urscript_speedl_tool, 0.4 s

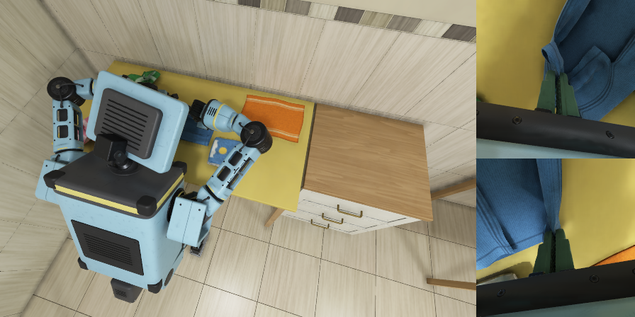R -150 917 645, 11 93 36, 25 -37 90, 3. L -359 880 703, 10 93 35, -10 36 -93, 4. Base. Camera 1787, 0 90 43, 100 1 0

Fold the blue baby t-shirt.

speedl(in_tool([0.000, -0.038, 0.003, -0.24, -0.01, 0.00]), a=5) # right
rq_move(255) # right
speedl(in_tool([-0.013, 0.089, 0.024, 0.21, 0.06, -0.43]), a=5) # left
rq_move(241) # left
set_base([0.000, 0.000, 0.000])
